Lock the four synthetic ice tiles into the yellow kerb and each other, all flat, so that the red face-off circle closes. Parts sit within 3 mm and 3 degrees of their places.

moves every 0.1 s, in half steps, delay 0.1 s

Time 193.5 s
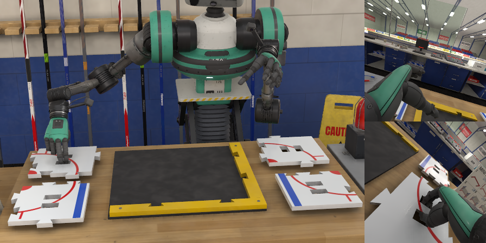C521 R398687655500600496508496400016t515532624i523563625m507563625r490540561l479540555e419649760 L552616637440551438445530578096t515512623i521394624m504394625r487393622l472396602e578673727

R500488500
R500478500r500501497l500501498
R501472501
R501468501
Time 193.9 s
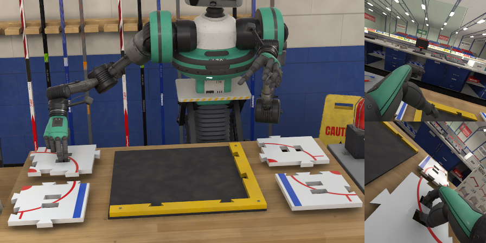C521 R398685655500600496508496400016t515532624i523563625m507563625r491540558l479540553e418648760 L552616637440551438445530578096t515512623i521394624m504394625r487393622l472396602e578673727

R501464501r499501499l500501499
R501470501
R500480500
R500488500m498486493r500501499l500501499
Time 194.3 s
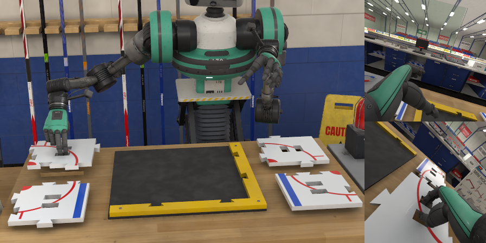C521 R398679655500600496508496400016t515532624i523563625m507563625r490541557l478541552e417647760 L552616637440551438445530578096t515512623i521394624m504394625r487393622l472396602e578673727

hold
hold
hold
R513492495e493490499
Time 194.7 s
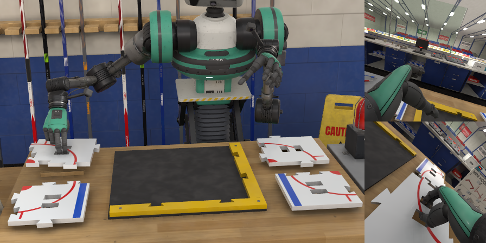C521 R398679655500600496508496400016t515532624i523563625m506563625r490542556l478542551e417647760 L552616637440551438445530578096t515512623i521394624m504394625r487393622l472396602e578673727

R528490488501500499500e493492496
R553488476501508499500
R576488464501516499500
R594488454501524499500
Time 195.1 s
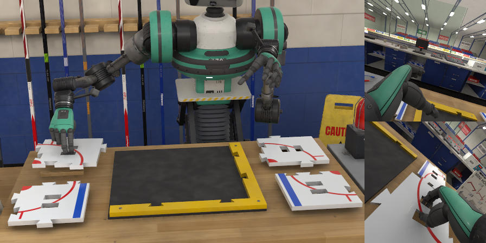C521 R406677651500600496504496400016t515532624i523563625m506563625r490542556l478542551e416646759 L552616637440551438445530578096t515512623i521394624m504394625r487393622l472396602e578673728

R602490448501532499500
R605492445500536500500
R605494443500538500500e498508418
R603494444499538499500e512518404
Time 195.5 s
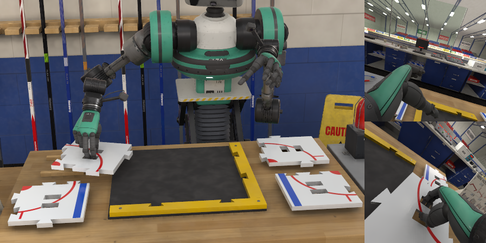C521 R428677640499600497481497402016t515532624i523563625m506563625r490542556l478542551e414646748 L552616637440551438445530578096t515512623i521394624m504394625r487393622l472396602e578673728

R602494448499538499500e532528397
R604496452500540497500
R605494454499540499500
R607494458500540500500
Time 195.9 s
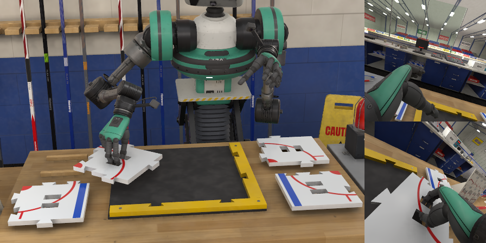C521 R450677628499600498453497412016t515532624i523563625m506563625r490542556l478542551e421652727 L552616637440551438445530578096t515512623i521394624m504394625r487393622l472396602e578673727

R608494462500542500500t502528488m500487494r500501500
R610494466499542499500
R607494472499542499500
R599492478500540500500
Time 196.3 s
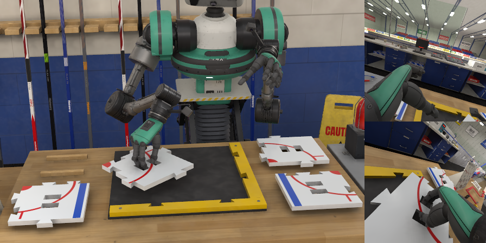C521 R473677620498600498428497431016t515532624i523563625m506563625r490543556l478542551e442659706 L552616637440551438445530578096t515512623i521394624m504394625r487393622l472396602e578673728

R587492481499536501500e626510460
R586494483497536500500e668518489
R596500487500540500500e685500500
R602504486501542499500e665468492
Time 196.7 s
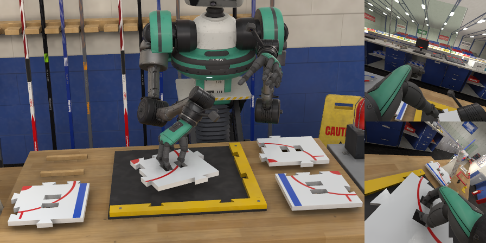C521 R493676616497600498411497454016t515532624i523563625m506563625r490543556l478542551e471661696 L552616637440551438445530578096t515512623i521394624m504394625r487393622l472396602e578673727

R600508485500540500500e630444483
R587514484500536500500e591434474
R570516484500530500500e556434468
R549518489500522500500e529448470
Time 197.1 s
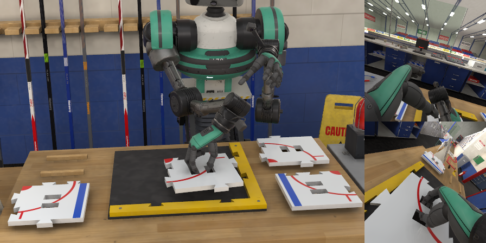C521 R514679613496600500402496481016t515532624i523563625m506563625r490543556l478542551e500651693 L553616637440551438445530578096t515512623i521394624m504394625r487393622l472396602e578673728

R524516495500512500500e509472481
R507512498e498492493
hold
R499496501499500499500
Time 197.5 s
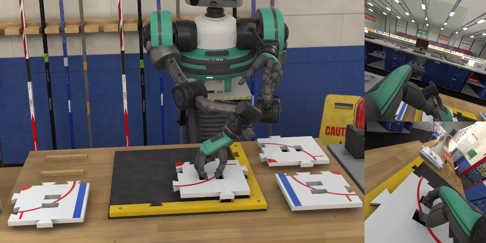C521 R519682612495600500401495489016t515532624i523563625m506563625r490543556l478542551e504643688 L552616637440551438445530578096t515512623i521394624m504394625r487393622l472396602e578673727

hold
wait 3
Rt501528488i499487496
hold
hold
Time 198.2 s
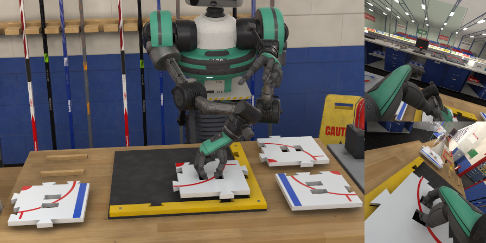C521 R518682612496600499401496489016t515532624i523563625m506563625r490543556l478542551e504644689 L552616637440551438445530578096t515512623i521394624m504394625r487393622l472396602e578673727

R500498500500502500500
R501502499
R501504499e491498495
R501504501499500499500e489500495
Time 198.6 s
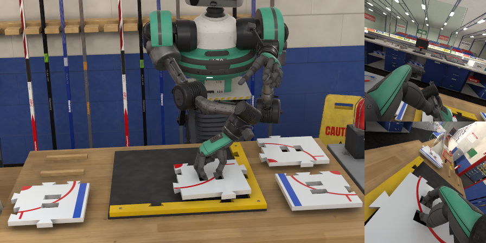C521 R518683611496600500401496490016t514532624i523563625m506563625r490543556l478542551e504643688 L552616637440551438445530578096t515512623i521394624m504394625r487393622l472396602e578673727

R500502500e490500496
Re494498494
hold
R500496500
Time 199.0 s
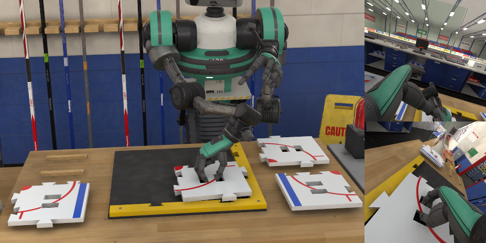C521 R519684611496600499401496490016t513532624i523563625m506563625r490543556l478542551e502643687 L552616637440551438445530578096t515512623i521394624m504394625r487393622l472396602e578673728

Rt504528489m499485494
hold
R499496501500502500500
R501496501500504500500
